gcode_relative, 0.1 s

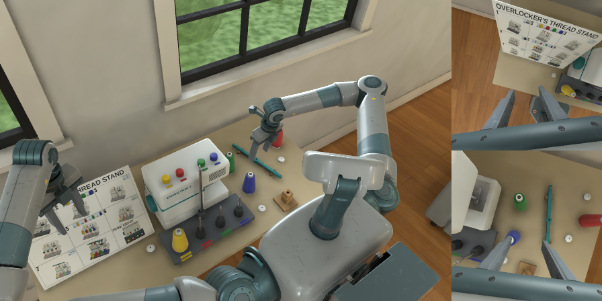R 559 -244 193, 17 3 -99, 14 -99 -1, 72. L 484 479 403, 0 0 -100, 41 -91 0, 58. Base. Camera -146 424 1204, 56 -40 -72, -56 -83 3

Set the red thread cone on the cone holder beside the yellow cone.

T1 G91 G1 X12.8 Y-20.4 Z-2.5 A0.2 B-0.4 C-2.0 S72.1
